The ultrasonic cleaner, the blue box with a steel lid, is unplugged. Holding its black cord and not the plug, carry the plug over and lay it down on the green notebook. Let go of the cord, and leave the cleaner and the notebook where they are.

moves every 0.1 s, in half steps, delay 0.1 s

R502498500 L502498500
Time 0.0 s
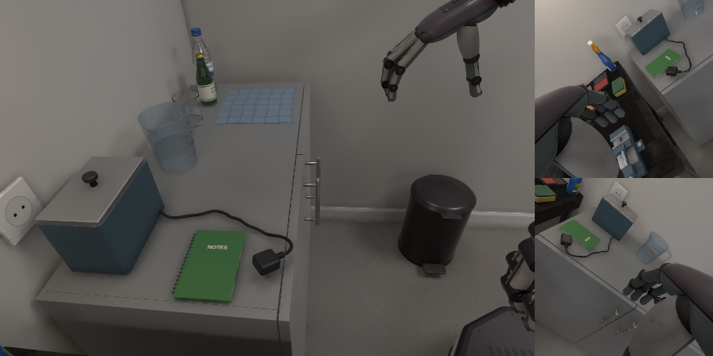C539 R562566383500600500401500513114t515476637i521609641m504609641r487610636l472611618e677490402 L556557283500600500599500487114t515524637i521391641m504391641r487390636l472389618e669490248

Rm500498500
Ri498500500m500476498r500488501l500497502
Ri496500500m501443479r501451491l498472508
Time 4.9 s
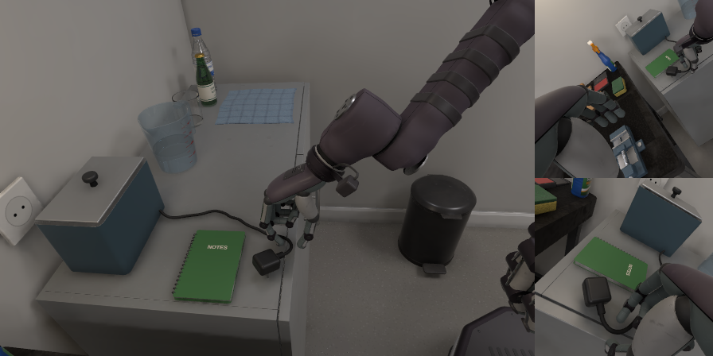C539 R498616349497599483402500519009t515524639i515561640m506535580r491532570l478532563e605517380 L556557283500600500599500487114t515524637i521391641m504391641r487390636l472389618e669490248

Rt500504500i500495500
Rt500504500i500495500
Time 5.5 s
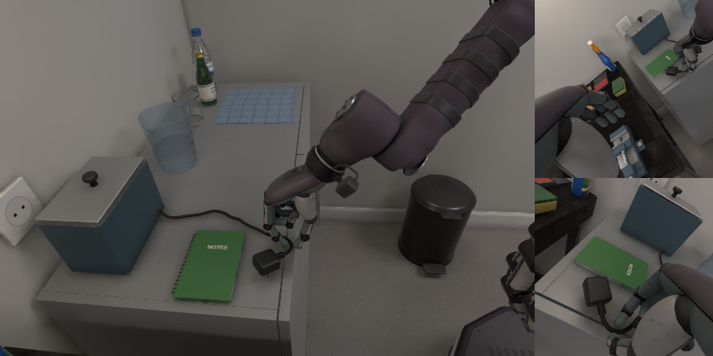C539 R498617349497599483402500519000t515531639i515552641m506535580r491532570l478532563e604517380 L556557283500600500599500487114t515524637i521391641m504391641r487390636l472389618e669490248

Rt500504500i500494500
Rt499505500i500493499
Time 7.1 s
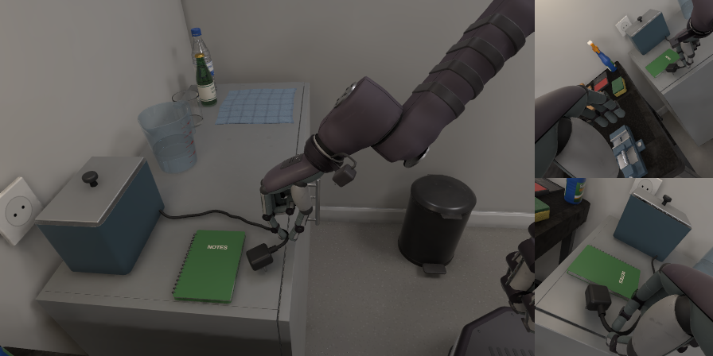C539 R495609350494598484403498523000t516531641i516548642m507536567r491535559l478534553e606516380 L556557283500600500599500487114t515524637i521391641m504391641r487390636l472389618e669490248

R434422533505524511500
R417448543505526511500
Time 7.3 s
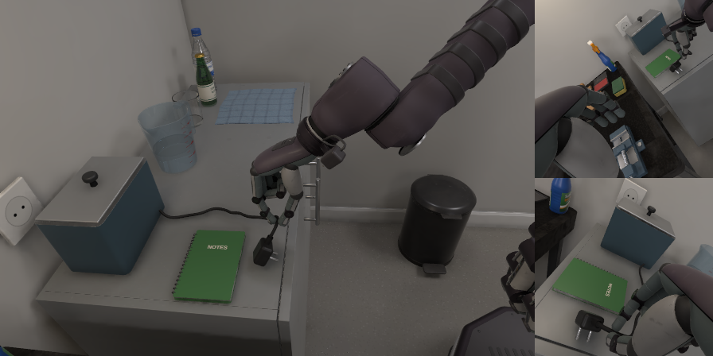C539 R491601352490598486404494529000t516531641i516548642m507537566r491536558l477535552e606515380 L556557283500600500599500487114t515524637i521391641m504391641r487390636l472389618e669490248

R407472550505528513500
R401492553505528513500
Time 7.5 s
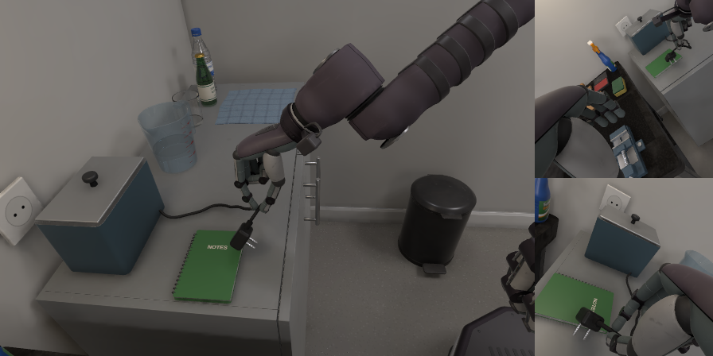C539 R483597356486598488407491536000t516531641i516548642m507538566r491536557l477535552e604518378 L556557283500600500599500487114t515524637i521391641m504391641r487390636l472389618e669490248

R401502551505526513500
R404506548505522513500
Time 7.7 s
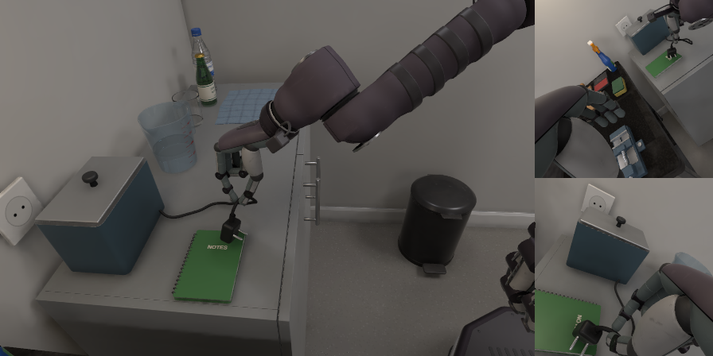C539 R473597361481598491411487544000t516531641i516548642m507538566r491536557l477535552e599524376 L556557283500600500599500487114t515524637i521391641m504391641r487390636l472389618e669490248

R415506542505520511500
R434504535504516509500
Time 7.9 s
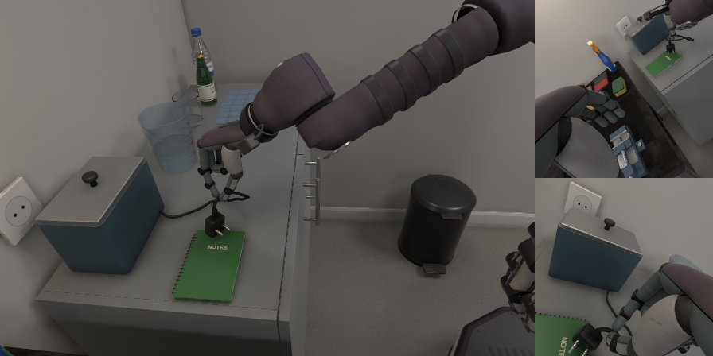C539 R465598365478597494415484550000t516531641i516549642m507538566r491536557l477535552e594533373 L556557283500600500599500487114t515524637i521391641m504391641r487390636l472389618e669490248

R458502524502512508500
R481500515
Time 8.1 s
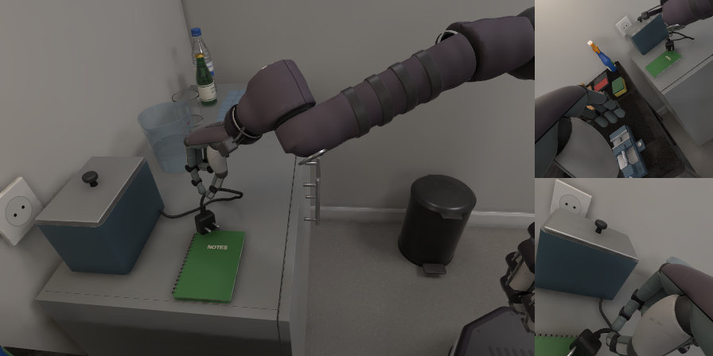C539 R459598368476597496418482553000t516531641i516549642m507538566r491536557l477535552e589544370 L555557283500600500599500487114t515524637i521391641m504391641r487390636l472389618e669490248

hold
R499496504
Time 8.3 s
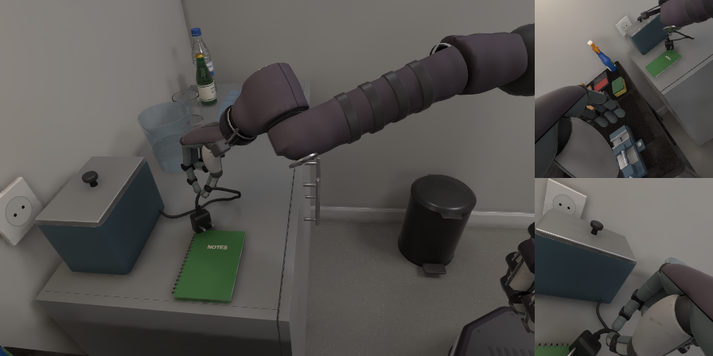C539 R457599369474597496419480555000t516531641i516549642m507538566r491536557l477535552e588549369 L556557283500600500599500487114t515524637i521391641m504391641r487390636l472389618e669490248

hold
hold
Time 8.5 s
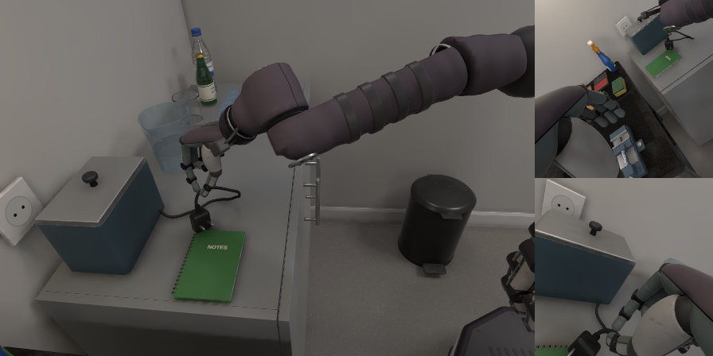C539 R457598369474596496419480555000t516531641i516549642m507538566r491536557l477535552e587550369 L556557283500600500599500487114t515524637i521391641m504391641r487390636l472389618e669490248

hold
hold
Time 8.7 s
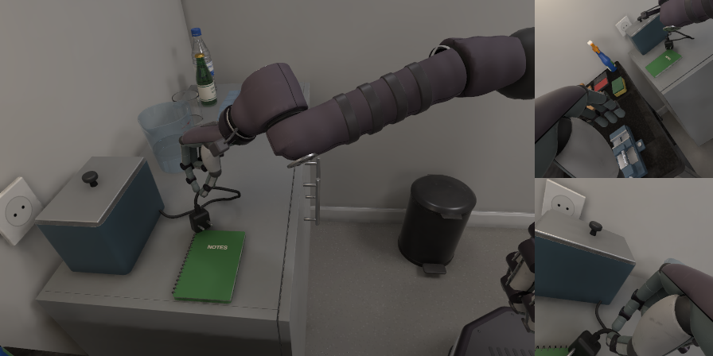C539 R457598369474596496419480555000t516531641i516549642m507538566r491536557l477535552e587550368 L556557283500600500599500487114t515524637i521391641m504391641r487390636l472389618e669490248

R508488488
R512480471500502502500
R519476447500504502500
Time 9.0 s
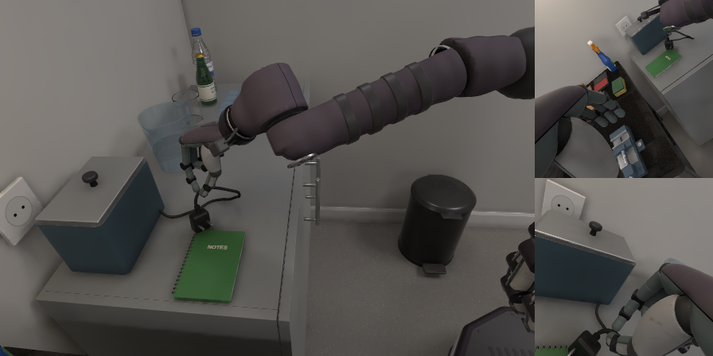C539 R457598369474596496419480555000t516531641i516549642m507538566r491536557l477535552e587550368 L556557283500600500599500487114t515524637i521391641m504391641r487390636l472389618e669490248

R523482427500504500500
R527488418500506500500
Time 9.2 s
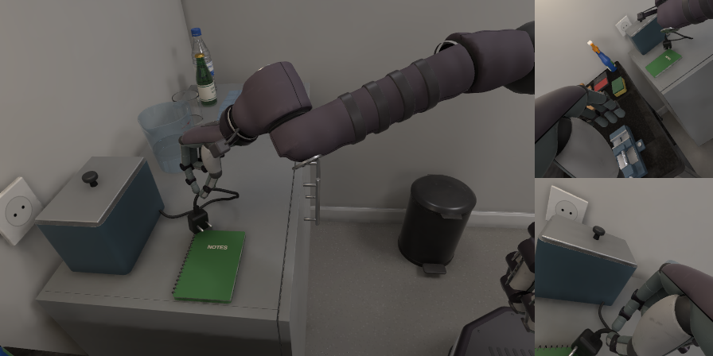C539 R458596365473596497420479556000t516531641i516549642m507538566r491536557l477535552e588547366 L556557283500600500599500487114t515524637i521391641m504391641r487390636l472389618e669490248

R527496412500506500500
R527500412500506500500e509496457
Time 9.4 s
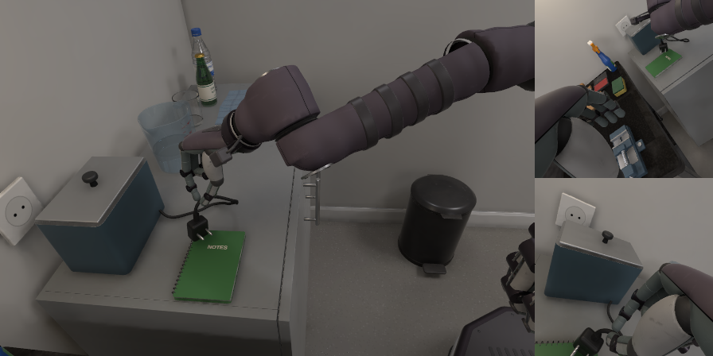C539 R460595358473596497420480557000t516531641i516549642m507538566r491536557l477535552e589545363 L556557283500600500599500487114t515524637i521391641m504391641r487390636l472389618e669490248

R528504416500506500500e507500459
R530518442500508500500e509490475
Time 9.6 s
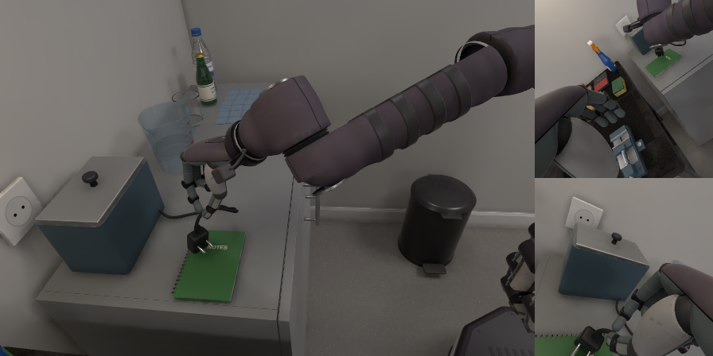C539 R462595350473596498422479559000t516531641i516549642m507538566r491536557l477535552e590544359 L556557283500600500599500487114t515524637i521391641m504391641r487390636l472389618e669490248

R533532474500508500500e512476489
R530538506500506500500e511470504
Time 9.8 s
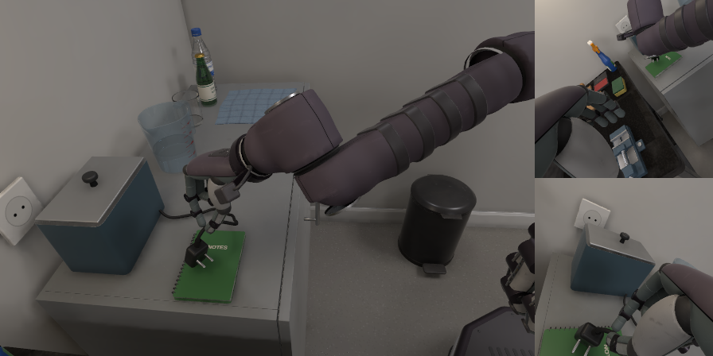C539 R464597343473596499423479560000t516531641i516549642m507538566r491536557l477535552e591543356 L556557283500600500599500487114t515524637i521391641m504391641r487390636l472389618e669490248

R526540523500504500500e508474510
R521536530500504500500e505478513
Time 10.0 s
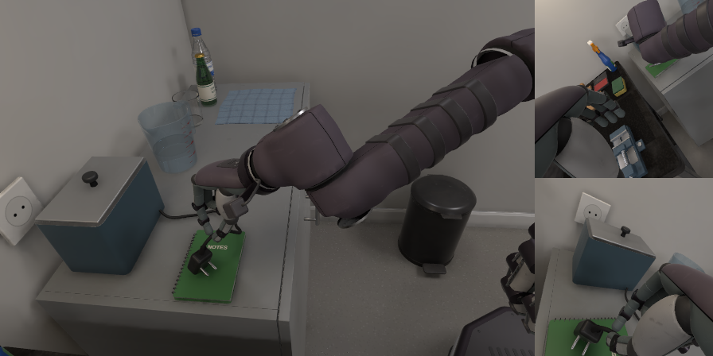C539 R467600343473596499424479562000t516531641i516548642m507538566r491536557l477535552e593540356 L556557283500600500599500487114t515524637i521391641m504391641r487390636l472389618e669490248

R519540531500504498500
R517540529500504498500
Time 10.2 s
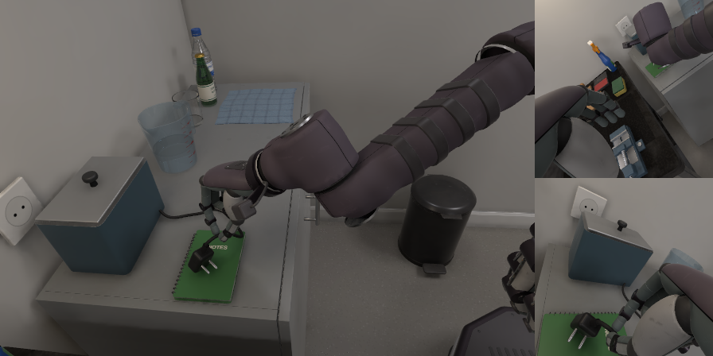C539 R469602345472596500425479563000t516531641i516548642m507538566r491536557l477535552e593537357 L556557283500600500599500487114t515524637i521391641m504391641r487390636l472389618e669490248

R514538524
R510520518500502500500
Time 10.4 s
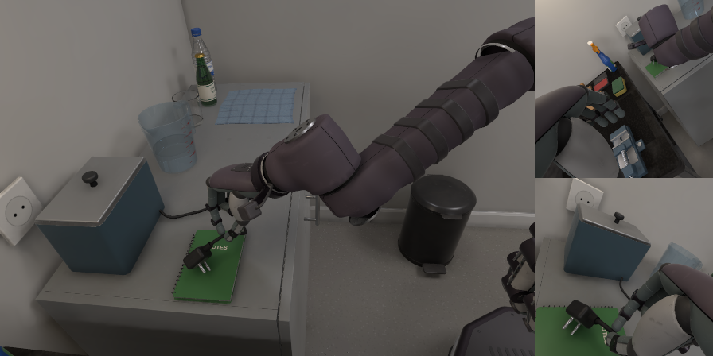C539 R470606348473596500426479564000t516531641i516548642m507538566r491536557l477535552e594536358 L556557283500600500599500487114t515524637i521391641m504391641r487390636l472389618e669490248

hold
hold
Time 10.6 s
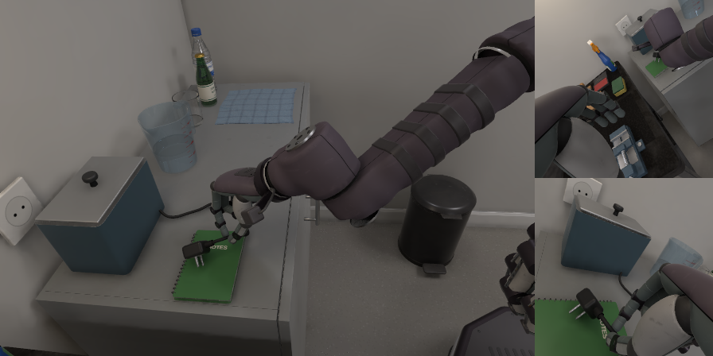C539 R471609349473596500426480564000t516531641i516548642m507538566r491536557l477535552e594536359 L555557283500600500599500487114t515524637i521391641m504391641r487390636l472389618e669490248

hold
Rt501524492i503477488
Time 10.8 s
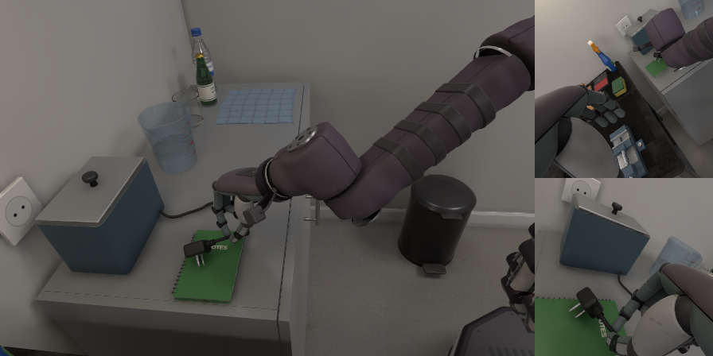C539 R471609350473596500426479564000t516531641i516548642m507538566r491536557l477535552e594535359 L556557283500600500599500487114t515524637i521391641m504391641r487390636l472389618e669490248

Rt500510497i501491494m500500502r500499503l501499503
Rt499483501i499521500m500498508r500498506l501498505
Rt499463499i499540499m500498509r500495509l501496508
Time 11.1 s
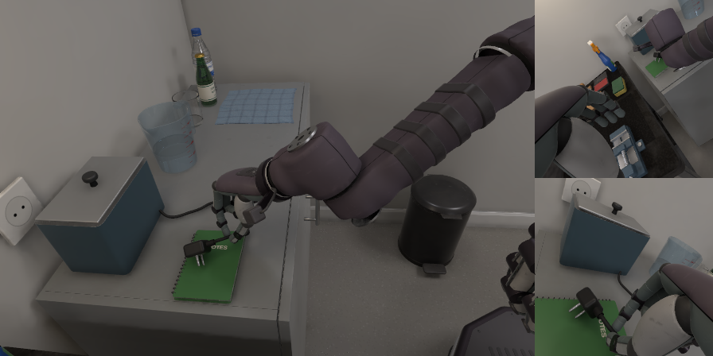C539 R471609350473596500426480564000t516531641i516549642m507538566r491536558l477535552e594535359 L556557283500600500599500487114t515524637i521391641m504391641r487390636l472389618e669490248

Rt499458498i500542499m500498510r500497509l501497507
Rt499475497i500525498m500499507r500499507l500499506
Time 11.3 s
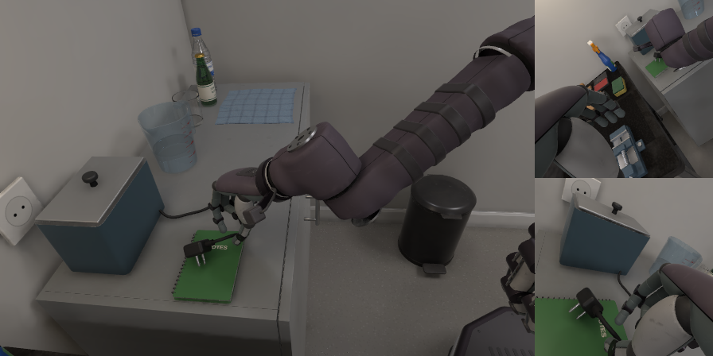C539 R471609350473596500426480564021t516516642i515568642m507536573r491533564l478533557e594535359 L556557283500600500599500487114t515524637i521391641m504391641r487390636l472389618e669490248

Rt499492499i500508499
hold
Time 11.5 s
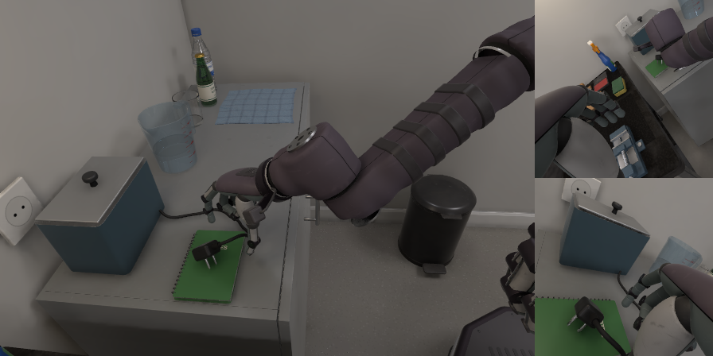C539 R471609350473596500426480564056t515492639i515591641m507535578r491532569l478531561e594535359 L556557283500600500599500487114t515524637i521391641m504391641r487390636l472389618e669490248

Rt500501500
hold
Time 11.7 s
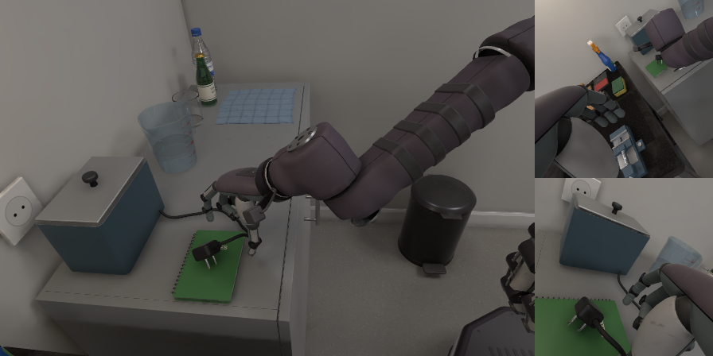C539 R471609350473596500426479564057t514491640i515592641m507535580r491532570l478532563e594535359 L556557283500600500599500487114t515524637i521391641m504391641r487390636l472389618e669490248

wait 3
R504484501
R508470500
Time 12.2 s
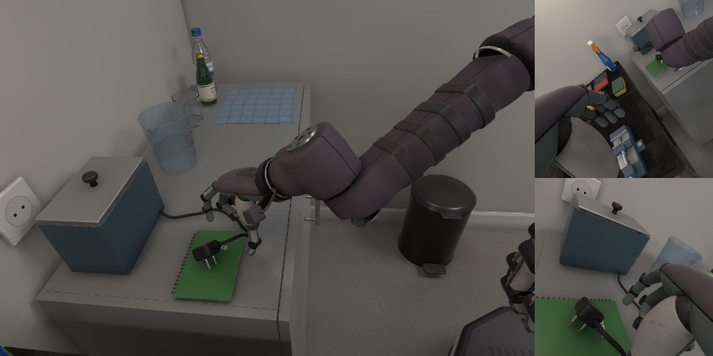C539 R471609350473596500426479564056t515492639i515592641m507535580r491532570l478532563e594535359 L556557283500600500599500487114t515524637i521391641m504391641r487390636l472389618e669490248

R514444497
R522426497
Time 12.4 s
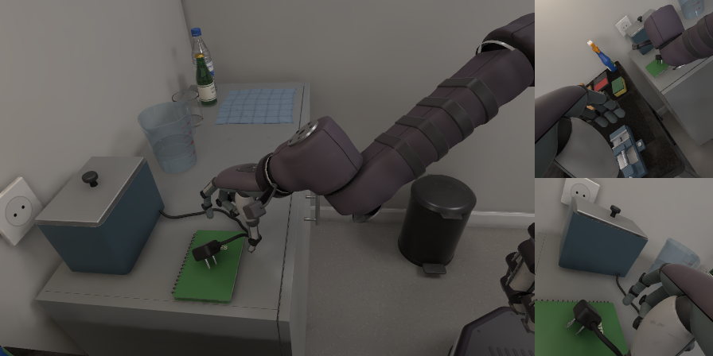C539 R472606350473596500426479564056t515492639i515592641m507535580r491532570l478532563e595534359 L556557283500600500599500487114t515524637i521391641m504391641r487390636l472389618e669490248

R533408503
R548404512
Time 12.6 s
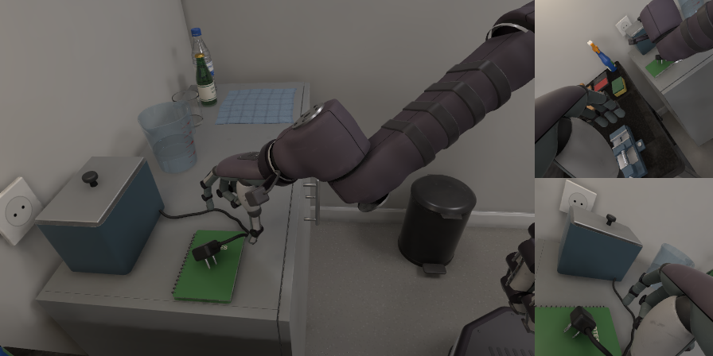C539 R474599349473596500426479564056t515492639i515592641m507535580r491532570l478532563e596531359 L556557283500600500599500487114t515524637i521391641m504391641r487390636l472389618e669490248

R564410522
R576420530
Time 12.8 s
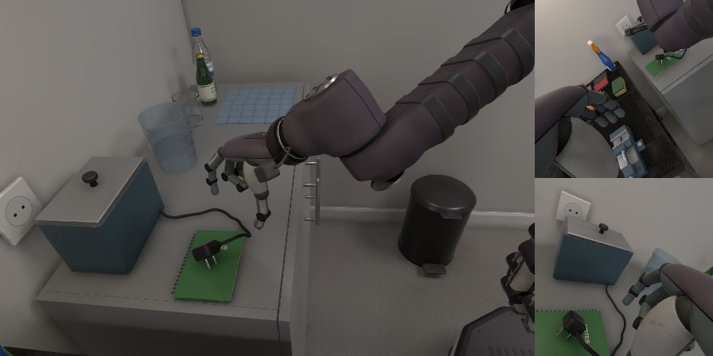C539 R478591350473596500426479564056t515492639i515592641m507535580r491532570l478532563e600524361 L556557283500600500599500487114t515524637i521391641m504391641r487390636l472389618e669490248

R578436536
R571446533
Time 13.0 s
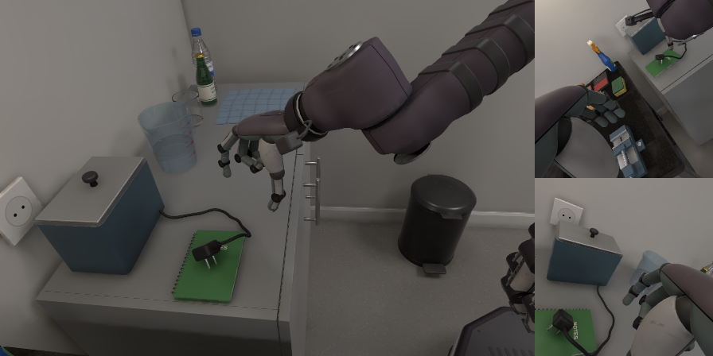C539 R484584353473596500426479564056t515492639i515592641m507535580r491532570l478532563e606516364 L556557283500600500599500487114t515524637i521391641m504391641r487390636l472389618e669490248

R556460528
R539472520
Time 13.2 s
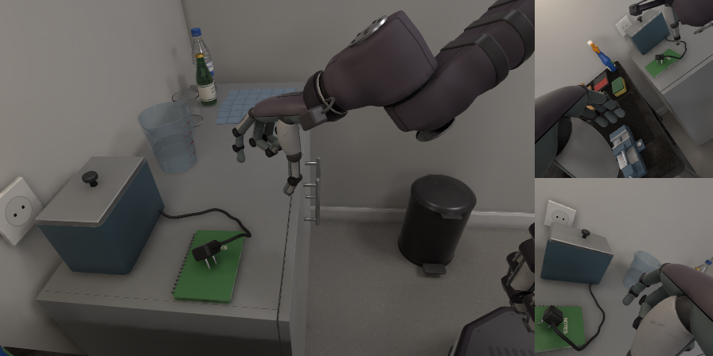C539 R490580356473596500426479564056t515492639i515592641m507535580r491532570l478532563e612509367 L556557283500600500599500487114t515524637i521391641m504391641r487390636l472389618e669490248

R523484511
hold
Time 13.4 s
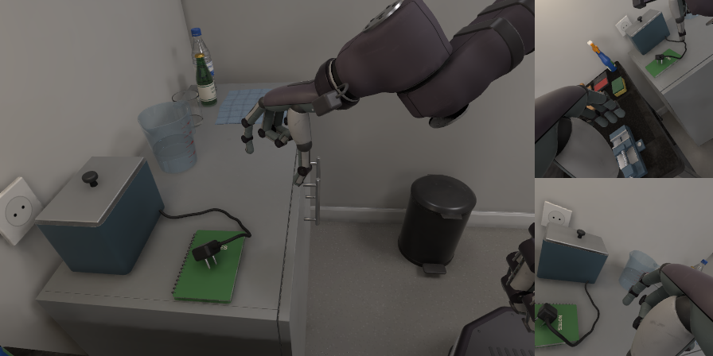C539 R494577357473596500426479564056t515492639i515592641m507535580r491532570l478532563e616506369 L556557283500600500599500487114t515524637i521391641m504391641r487390636l472389618e669490248

hold
hold
